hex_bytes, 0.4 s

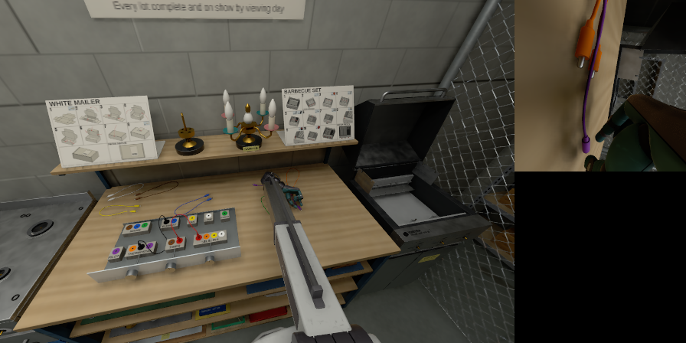R 237 800 716, 39 56 -73, 90 -5 44, 7, tips 15 29 122, 15 66 123, 6 36 86, -9 32 78, -18 32 70. Base. Camera 825, 0 61 79, 100 0 0

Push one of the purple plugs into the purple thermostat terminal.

8847FC859800800800ED6800800800800800800800800800800800800800800800800800800
